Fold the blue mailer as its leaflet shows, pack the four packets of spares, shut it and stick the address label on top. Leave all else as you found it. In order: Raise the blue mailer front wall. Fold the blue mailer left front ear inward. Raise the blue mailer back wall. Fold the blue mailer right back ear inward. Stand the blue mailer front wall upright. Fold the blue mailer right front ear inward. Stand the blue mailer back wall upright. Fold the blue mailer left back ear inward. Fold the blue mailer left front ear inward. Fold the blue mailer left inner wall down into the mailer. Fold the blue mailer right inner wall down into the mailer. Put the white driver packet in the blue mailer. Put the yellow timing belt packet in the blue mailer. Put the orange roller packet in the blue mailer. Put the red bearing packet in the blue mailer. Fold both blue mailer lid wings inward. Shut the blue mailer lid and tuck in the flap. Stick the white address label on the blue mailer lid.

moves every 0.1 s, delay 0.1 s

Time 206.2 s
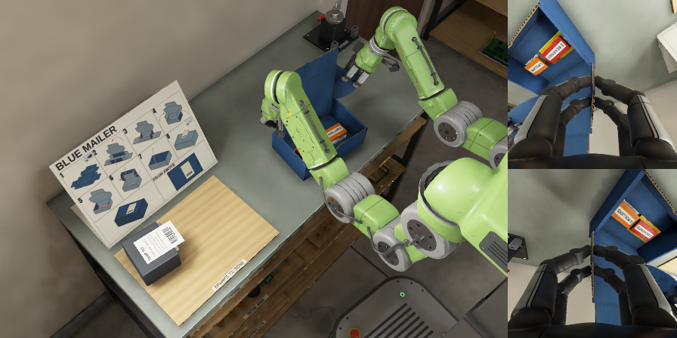C557 R570791522466593516459501409000t518494643i518507643m482507644r482494644e632771461 L514791483497593537400499494000t518507644i518494643m482493643r482506643e553770405

R490501486499538501500 L517501505501462500500
R488501487500538500500 L516502507501462500500
R487501489500538500500 L514501510500462499500
R486500491500537500500 L513501511500463499500t500485492i500522487m500524486r500477487
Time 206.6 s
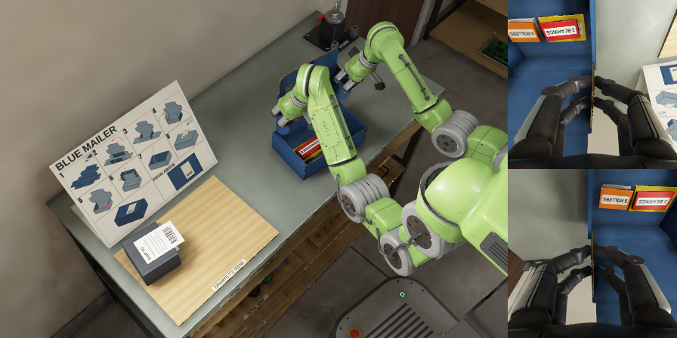C557 R566791518479593531418501443000t518494643i518507643m482506644r482494644e629772454 L520791485478593531418499443000t518507644i518494643m482493643r482506643e562771405

R492500495500519500500 L506501506501483500500t500488494i500519490m500521489r500481490
R502500500500493500500e502506502 L496500497501512500500t500490495i500515492m500517491r500484492e501500500
R510500503500477501500 L489500491500532500500t500495498i500507497m500508497r500492497
R511500505500472501500 L487500489501539500500t500499500i500501500m500500499r500499500
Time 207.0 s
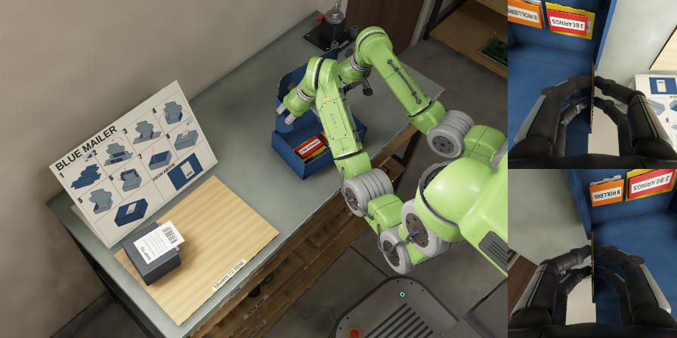C557 R564791517483593534411500455000t518494643i518507643m482506643r482493644e625770452 L520791486476593528424500435000t518507644i518494644m482493644r482507644e564769408

R508500504500479500500 L486502487503539499500t500501500i500499500m500499500r500500499
L486506483505537496500r500500499
R501500500500498500500 L486512478508535493500r500500499
L486517474511533491500t500504502i500496502m500496502r500504502
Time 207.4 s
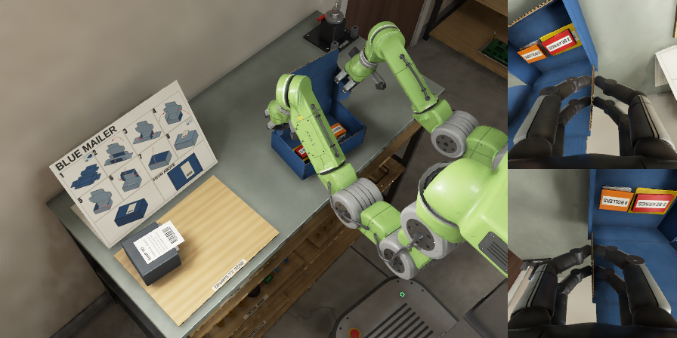C557 R566791518476593529424500435000t518494643i518507643m482506643r482493644e629773454 L515792481497591540401505483001t518509644i518492644m482491644r482508644e558771402

L491513479509522492500t500495498i500509497m500509497r500491497
L496505489505510496500t500486494i500521490m500521490r500479490
Lt500480489i500528483m500528483r500472483
Lt500483491i500524485m500526484r500474484
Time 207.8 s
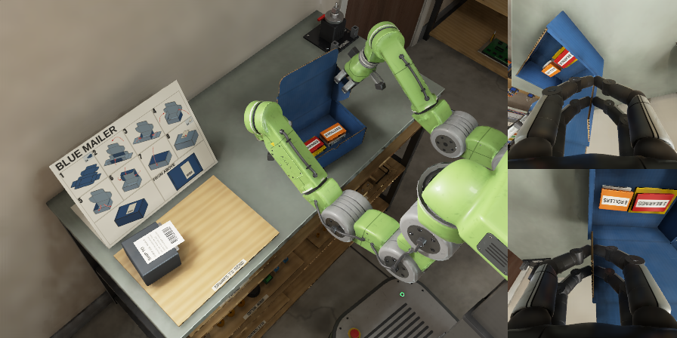C557 R566791518476593529424500435000t518494643i518507643m482506643r482493644e629773454 L512797475517586548402514511000t518507644i518496643m482493644r482507644e552774395

Lt500484491
Li500523486m500525485
Lt500485491i500521486m500524485r500475485
Lt500492495i500513493m500516492r500484492
Lt500499499i500503498m500507497r500493497
Lt500506501i500494502m500498501r500502501
hold
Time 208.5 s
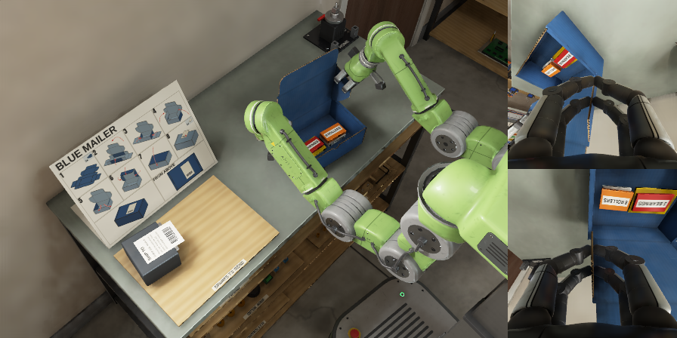C557 R566791518476593529424500435000t518494643i518507643m482506644r482494644e629773454 L512797475517586548401513510000t518508644i518496643m482493644r482507644e552774395

Rt500514492i500477486m500475483 Lt500504501
Lt500496499i500505498m500508497r500492497
Lt500486494i500519490m500520490r500480490
Lt500480489i500527483m500527483r500472483
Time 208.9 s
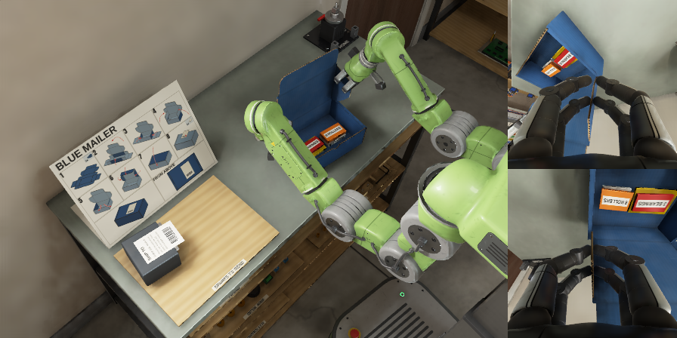C557 R566791518476593529424500435000t518494643i518507643m482506643r482494644e629773454 L512797475517586548401513510004t518512645i518492644m482492645r482508645e552774395

Lt500485492i500521487m500525485r500474485
Lt500492496i500511494m500516491r500483491
Lt500499500i500502499m500507497r500493497
Lt500506502i500493503m500498501r500502501
Li500493503
Lt500503501i500495502m500501500r500499500
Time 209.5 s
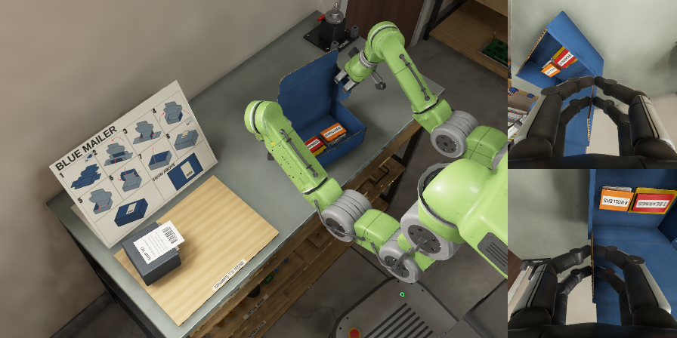C557 R566791518476593529424500435000t518494643i518507643m482506643r482494644e629773454 L512797475517586548401513510000t518510644i518494644m482492645r482508645e552774395

Lt500491496i500511494m500514493r500486493
Lt500482491i500524486m500525486r500475486
Lt500482490i500526484m500527483r500473483
Lt500489494i500516491m500521488r500479488
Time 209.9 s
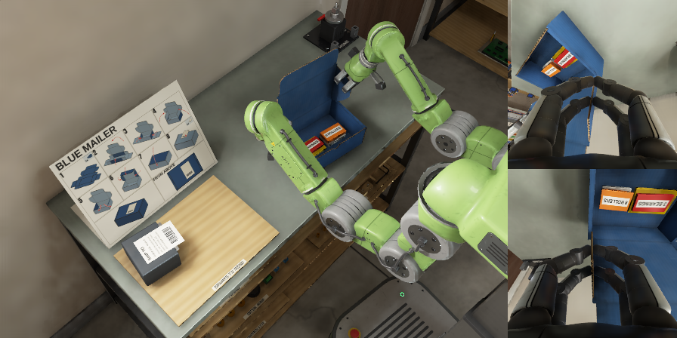C557 R566791518476593529424500435000t518494643i518507643m482506643r482494644e629773454 L512797475517586548401513510000t518507643i518497642m482493644r482506644e552774395

Lt500496498i500506497m500512494r500488494
Lt500503501i500496502m500502499r500498499
Lt500506502i500492503m500498500r500502501
Li500493503m500499500
Lt500498499i500503499m500507497r500493497
Lt500487494i500519491m500520490r500480490
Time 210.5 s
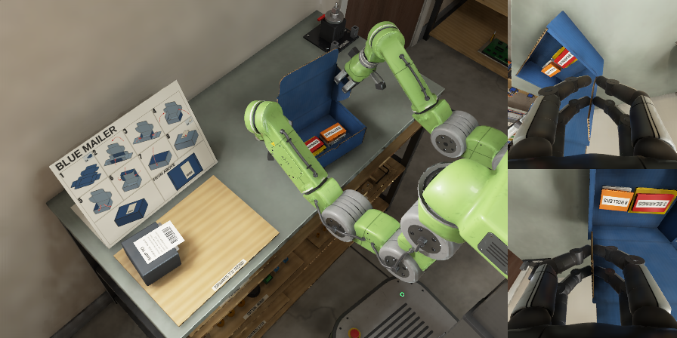C557 R566791518476593529424500435000t518494643i518507643m482506643r482494644e629773454 L512797475517586548401513510007t518512645i518490645m482491645r482509645e552774395

Lt500480490i500528483m500527483r500473483
Lt500485493i500521487m500525485r500475485
Lt500493497i500511494m500516492r500484492
Lt500500499i500501499m500507497r500493497
Lt500506502i500492503m500498501r500502501
Lt500506502
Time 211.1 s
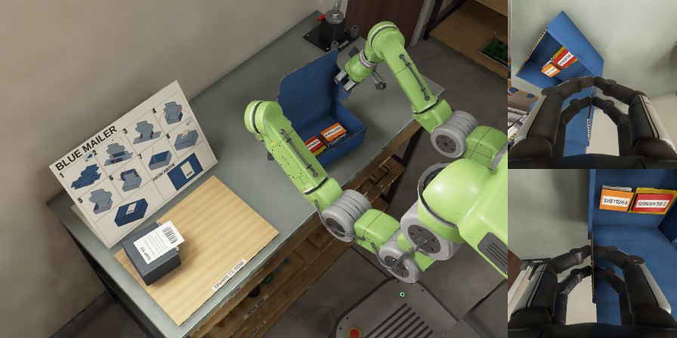C557 R566791518476593529424500435000t518494643i518507643m482506643r482494644e629773454 L512797475517586548401513510000t518508643i518496642m482492644r482507644e552774395

Lt500504502i500495502m500501500r500499500
Lt500492496i500512494m500514493r500486493
Lt500482491i500525486m500525486r500475486
Lt500481490i500526484m500527483r500473483
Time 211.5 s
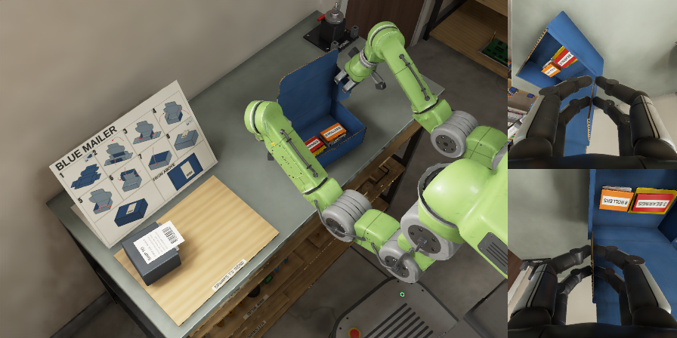C557 R566791518476593529424500435000t518494643i518507643m482506643r482494644e629773454 L512797475517586548401513510000t518509643i518495642m482493644r482507644e552774395

Lt500489495i500515492m500521488r500479488
Lt500496498i500506497m500512494r500488494
Lt500503501i500496502m500502499r500498499
Lt500506502i500492503m500498500r500502501
Lm500499500
Lt500498499i500503499m500507497r500493497
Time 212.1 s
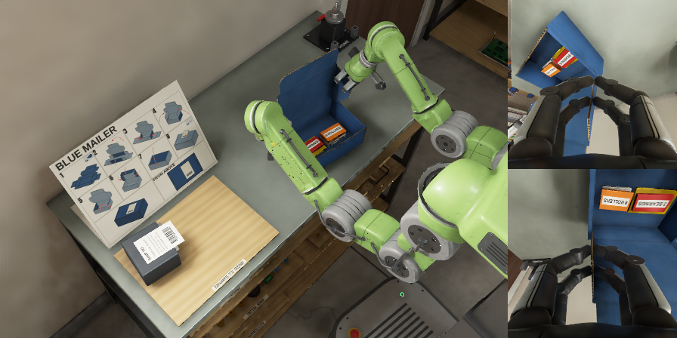C557 R566791518476593529424500435000t518494643i518507643m482506643r482494644e629773454 L512797475517586548401513510003t518511644i518492644m482491645r482508645e552774395

Lt500486494i500518491m500520490r500481490
Lt500480490i500527484m500528484r500473484
Lt500485492i500521487m500525485r500475485
Lt500493497i500511495m500516492r500484492
Lt501500500i500501500m500507497r500493497
Lt500506502i500492503m500498501r500502501
Lt500506502
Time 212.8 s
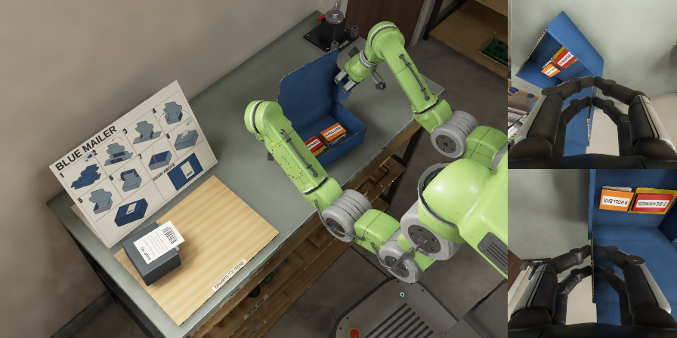C557 R566791518476593529424500435000t518494643i518507643m482506643r482494644e629773454 L512797475517586548401513510000t518508643i518496642m482493644r482507644e552774395

Lt500504501i500495502m500501500r500499500
Lt500492497i500511495m500514494r500486494
Lt500482491i500525486m500525486r500475486
Lt500481490i500526484m500527483r500473483
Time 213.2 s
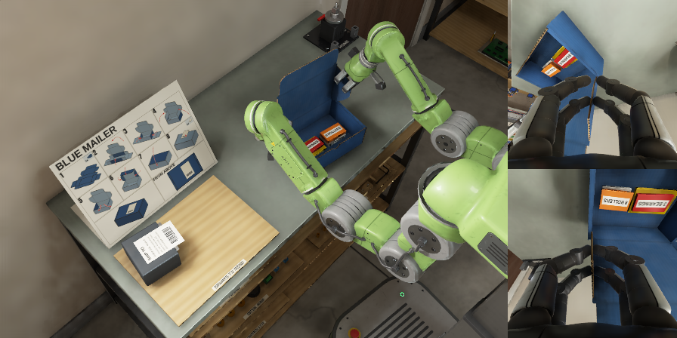C557 R566791518476593529424500435000t518494643i518507643m482506643r482494644e629773454 L512797475517586548401513510004t519511644i518492644m482492645r482508645e552774395

L502499499t500489494i500516491m500521488r500479488
Lt500496498i500506497m500512494r500488494
Lt500503501i500496502m500502499r500498499
Lt500506503i500492504m500498501r500502501
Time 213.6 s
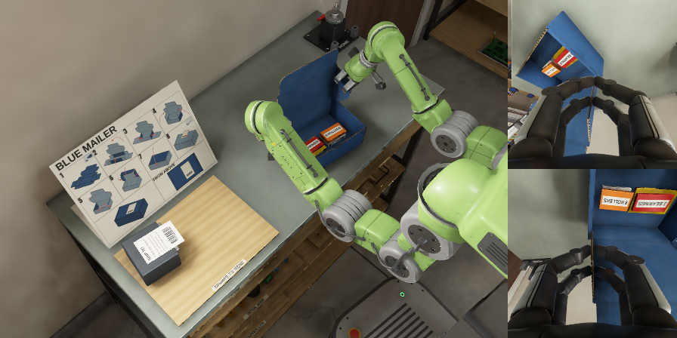C557 R566791518476593529424500435000t518494643i518507643m482506643r482494644e629773454 L513797475517586548401513510000t519508643i518496642m482493644r482507644e552774395

Li500493503m500499500
Lt500497499i500504498m500508496r500491496
Lt500486493i500520489m500521489r500479489
Lt500480489i500527483m500527483r500473483
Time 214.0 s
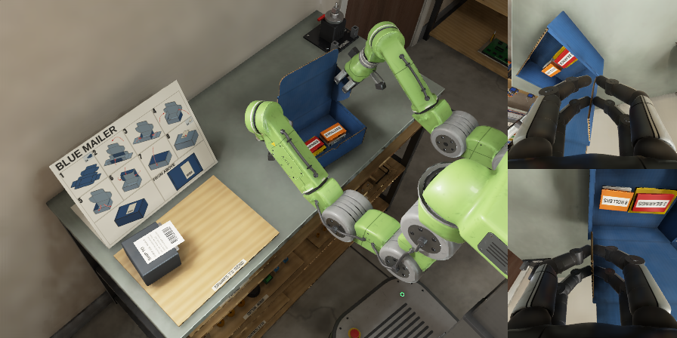C557 R566791518476593529424500435000t518494643i518507643m482506643r482494644e629773454 L513797475517586548401513510001t519510644i518493643m482492644r482508644e552774395

Lt500485492i500521487m500526484r500474484
Lt500492496i500511494m500517491r500483491
Lt500499500i500501500m500508497r500492497
Lt500506502i500492504m500498501r500502501
Lt500506502
hold
Lt500493497i500510495m500513494r500487494
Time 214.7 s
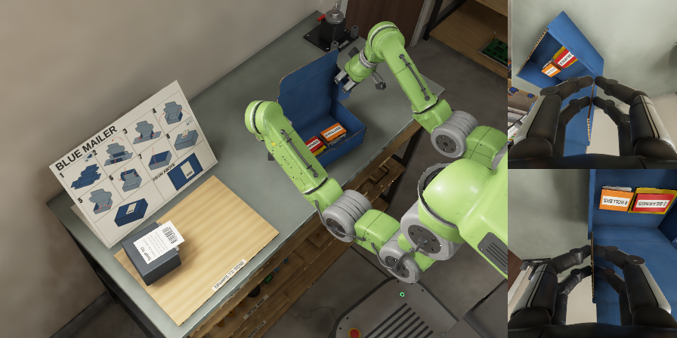C557 R566791518476593529424500435000t518494643i518507643m482506643r482494644e629773454 L513797475517586548401513510004t519512644i518492644m482491645r482508645e552774395

Lt500482491i500523486m500524486r500476486
Lt500480490i500526484m500527484r500473484
Lt500488494i500516490m500522487r500478487
Lt500496498i500507497m500513494r500487494
Lt500503501i500497502m500503499r500497499
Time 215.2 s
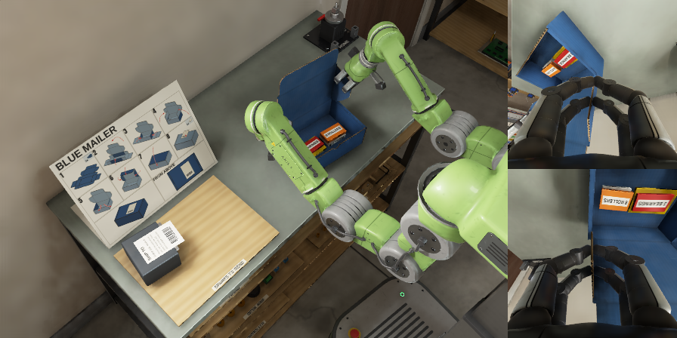C557 R566791518476593529424500435000t518494643i518507643m482506643r482494644e629773454 L513797475517586548401513510000t519507643i518497642m482493644r482506644e552774395

Lt500507502i500492504m500498501r500502501
Rt500514493m500474483
Lt500501501i500498501m500502499r500498500
Lt500489496i500514493m500515492r500485493
Lt500480491i500526485m500526485r500474485
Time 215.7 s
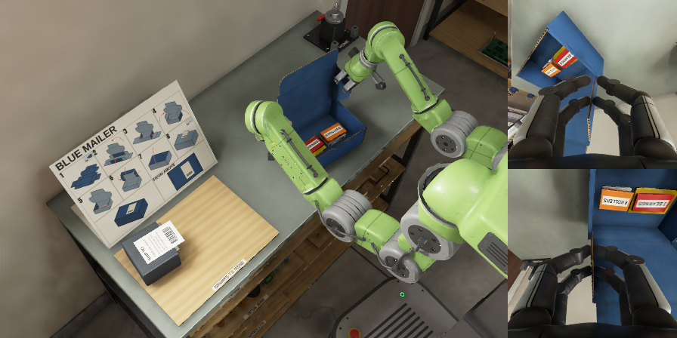C557 R566791518476593529424500435000t518494643i518507643m482506643r482494644e629773454 L513797475517586548401513510007t519513645i518490645m482491645r482509645e552774395

Lt500482491i500525485m500527484r500473484
Lt500487493i500518489m500523486r500477486
Lt500494497i500509496m500515493r500486493
Lt500501500i500499500m500505498r500495498
Lt500506502i500492503m500498501r500502501
Lt500506502
hold
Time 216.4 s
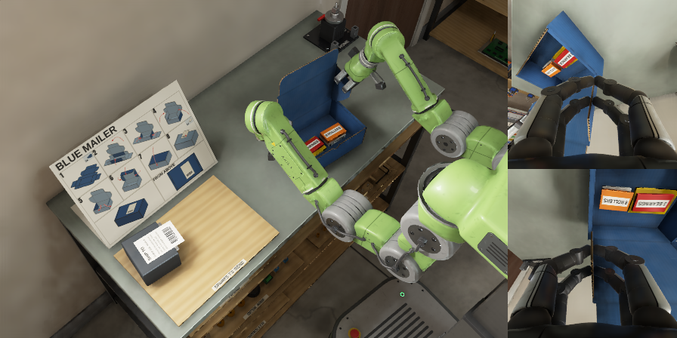C557 R566791518476593529424500435000t518493644i518506643m482506643r482494644e629773454 L513797475517586548401513510000t519509644i518494643m482492645r482508645e552774395

Lt500493497i500509496m500512495r500489495
Lt500483492i500523488m500523487r500477487
Lt500480490i500527484m500527483r500473483
Lt500488494i500518490m500523487r500477487
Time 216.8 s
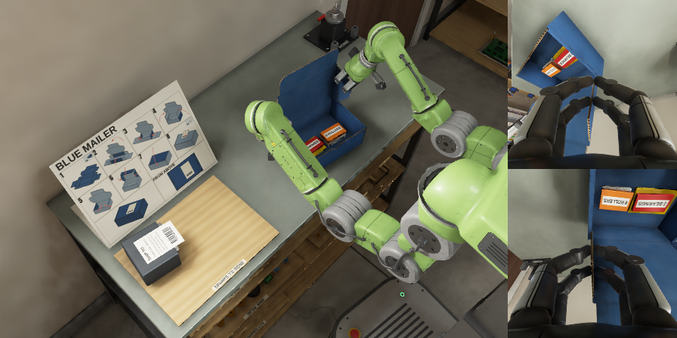C557 R566791518476593529424500435000t518493644i518506643m482506643r482494644e629773454 L513797475517586548401513510000t519508643i518496642m482493644r482507644e552774395

Lt500495497i500508496m500514493r500486493
Lt500502500i500498501m500504498r500496498
Lt500506502i500492503m500498501r500502501
hold
Lt499500500i500500501m500505498r500495498
Lt500488495i500516492m500517491r500483491
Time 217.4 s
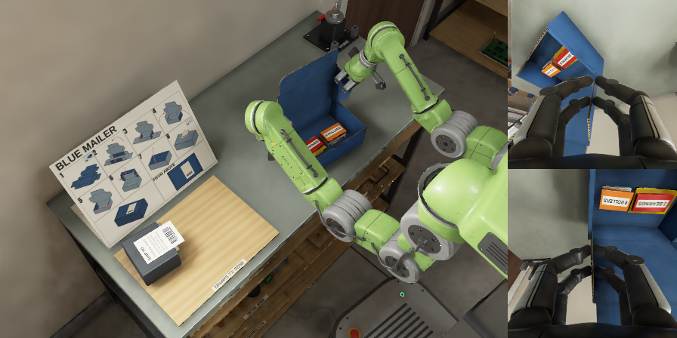C557 R566791518476593529424500435000t518493644i518506643m482506643r482494644e629773454 L513797475517586548401513510005t519512645i518491644m482491645r482509645e552774395

Lt500480489i500528483m500528483r500472483
Lt500483491i500523485m500526484r500474484
Lt500491496i500513493m500518490r500482491
Lt500499500i500503499m500509496r500491497
Lt500506502i500493503m500499500r500501501
Lt500506502i500492503m500498501r500502501
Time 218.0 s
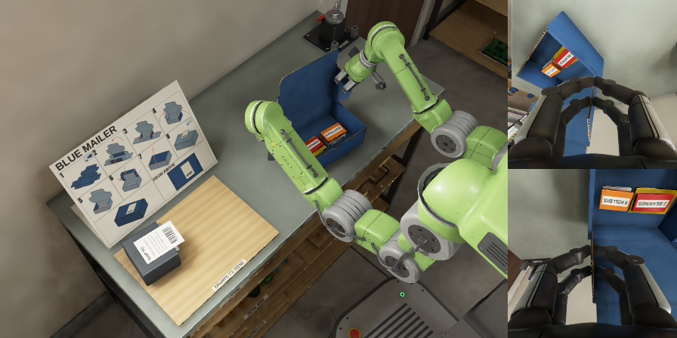C557 R566791518476593529424500435000t518493644i518506643m482506643r482494644e629773454 L513797475517586548401513510000t518508643i518496642m482493644r482507644e552774395

Li500494502r500501500
Lt500494497i500509496m500512495r500489495
Lt500483492i500523487m500523487r500477487
Lt500480490i500527484m500527483r500473484
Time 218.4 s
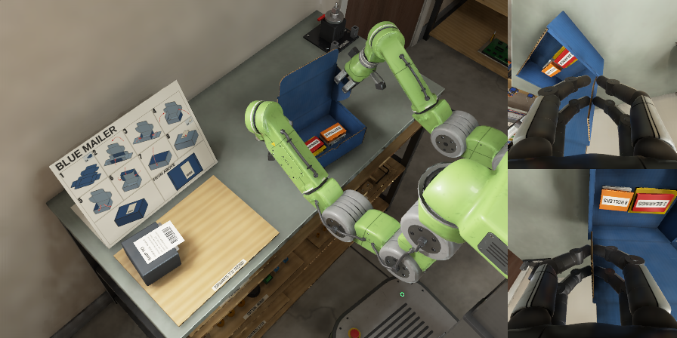C557 R566791518476593529424500435000t518493644i518506643m482506643r482494644e629773454 L513797475517586548401513510005t518512644i518491644m482492645r482508644e552774395

Lt500487494i500517490m500523487r500477487
Lt500495497i500508496m500514493r500487493
Lt500502500i500498501m500504498r500496498
Lt500507502i500492503m500498500r500502501
hold
Lt500501501i500497501m500502499r500498499
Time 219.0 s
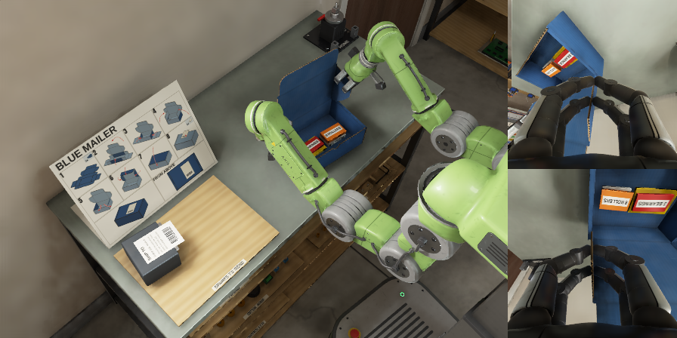C557 R566791518476593529424500435000t518493644i518506643m482506643r482494644e629773454 L513797475517586548401513510000t518510643i518494643m482492645r482508644e552774395

Lt500490496i500513494m500515493r500485493
Lt500480491i500526486m500526486r500474485
Lt500482491i500525485m500527484r500474484
Lt500488494i500517490m500523487r500478487
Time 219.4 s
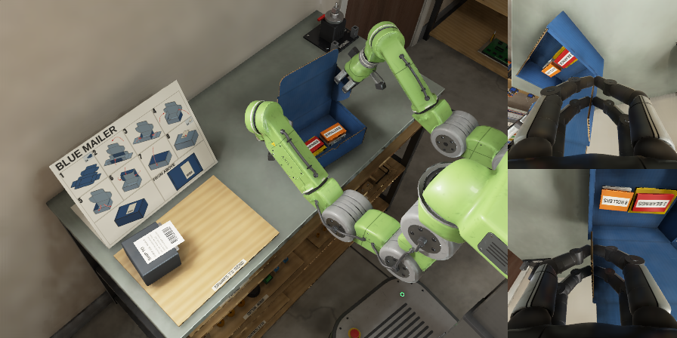C557 R566791518476593529424500435000t518493644i518506643m482506643r482494644e629773454 L513797475517586548401513510000t518507643i518496642m482493644r482506644e552774395

Lt500495497i500508496m500514493r500487493
Lt500502500i500498501m500504498r500496498
Lt500506502i500492503m500498501r500502501
Lt500506502
Lt500502501i500498501m500502499r500498499
Lt500490496i500514494m500515493r500485493
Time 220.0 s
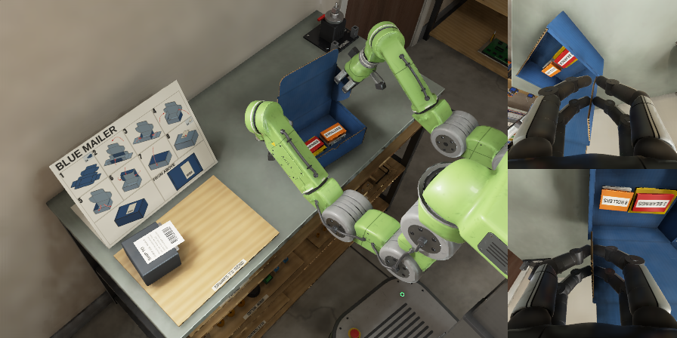C557 R566791518476593529424500435000t518493644i518506643m482506643r482494644e629773454 L513797475517586548401513510007t518513645i518490644m482491645r482509645e552774395

Lt500481491i500526486m500526485r500474485
Lt500482490i500525485m500527484r500473484
Lt500489495i500515492m500520489r500480489
Lt500496498i500505497m500511495r500489495
Lt500504501i500495502m500501500r500499500
Lt500506502i500492503m500498501r500502501
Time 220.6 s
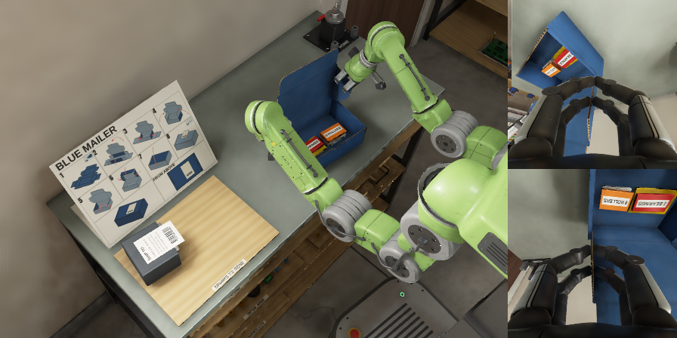C557 R566791518476593529424500435000t518493644i518506643m482506643r482494644e629773454 L513797475517586548401513510000t518508643i518496642m482493644r482507644e552774395

hold
Lt500496499i500505498m500509496r500492496
Lt500485493i500520490m500521489r500479489
Lt500480490i500527484m500527484r500473484
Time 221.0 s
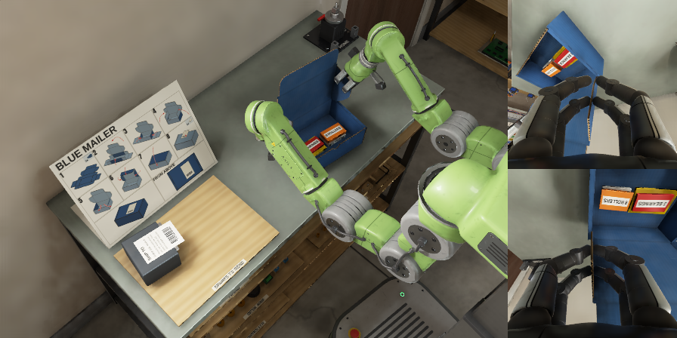C557 R566791518476593529424500435000t518493644i518506643m482506643r482494644e629773454 L513797475517586548401513510001t518510644i518493643m482492645r482507644e552774395

Lt500486492i500520488m500524485r500476485
Lt500493497i500510495m500516492r500485493
Lt500501500i500500501m500506497r500494498
Lt500506502i500492503m500498500r500502501
hold
Lt500502500i500496501m500502499r500498499
R501500499 L502500500500499500500t500491496i500512494m500515493r500485493
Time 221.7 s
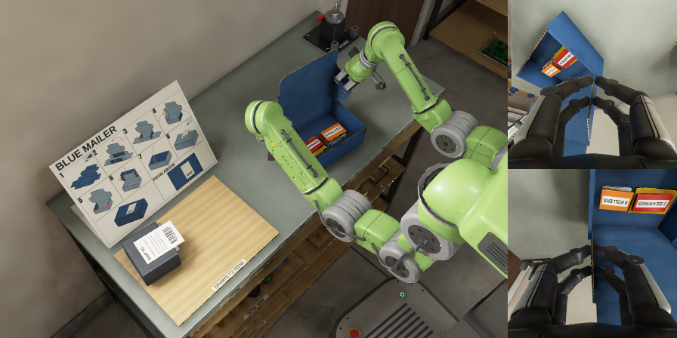C557 R566791518476593529424500435000t518493644i518506643m482506643r482494644e629773454 L513797475517586548401513510004t518512644i518492644m482491645r482508645e552774395

R500500496501505501500i500478487m500473482r500523486 L510500500500489498500t500481491i500525485m500526485r500475485
R499501493502510502500 L518500500500479497500t500482491i500525485m500527484r500474484
R499501493502509502500 L516500500501482497500t500487494i500518490m500523487r500477487
R500500496 L508499500t500495497i500509496m500515493r500486493
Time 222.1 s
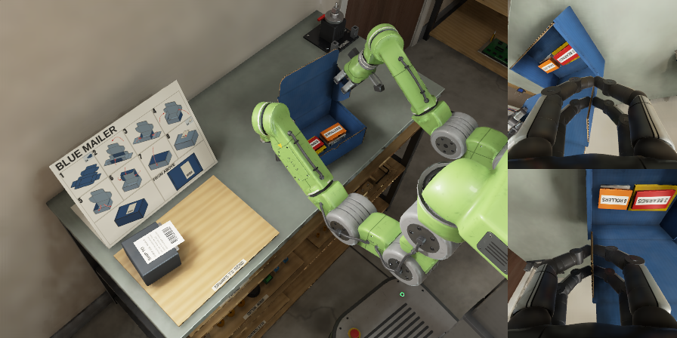C557 R566791517477592531420500440000t518493644i518507643m482506643r482493644e629774452 L516797475511586550401516496000t518507642i518496642m482493644r482506643e556776392

Lt500502500i500499500m500505498r500495498
Lt500507502i500492503m500498501r500502501
hold
Lt500500501i500500501m500505498r500496498
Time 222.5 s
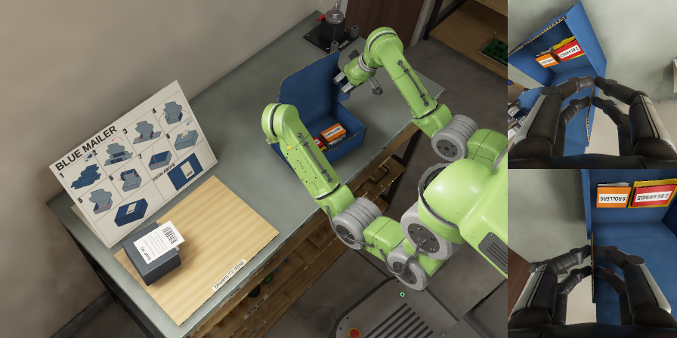C557 R566791516477592533418500443000t518494643i518507643m482506643r482493644e629774452 L517797475509585551402517489000t518510643i518494643m482492645r482507644e558777391

Lt500488495i500516492m500518491r500483491
Lt500479490i500528484m500528483r500473484
Lt500483491i500523486m500526484
Lt500490495i500514492m500520489r500480490
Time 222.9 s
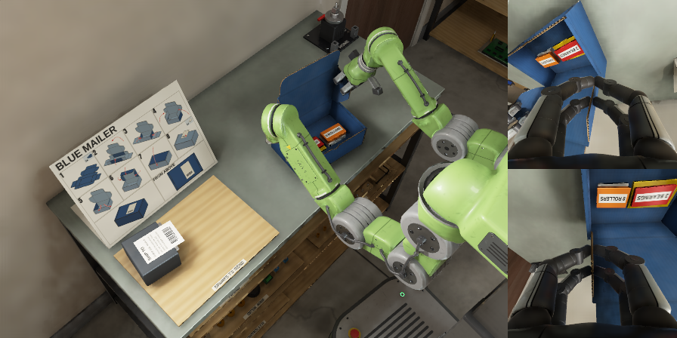C557 R566791516477592533418500443000t518494643i518507643m482506643r482493644e629774452 L517797475509586551402517489000t518507643i518497642m482493644r482507644e558777391

Lt500497499i500505498m500511495r500489496
Lt500504501i500495502m500501499r500499500
Lt500506502i500492503m500498501r500501501
hold
Lt500496498i500506497m500510495r500490495
Lt500485493i500521489m500522488r500478488
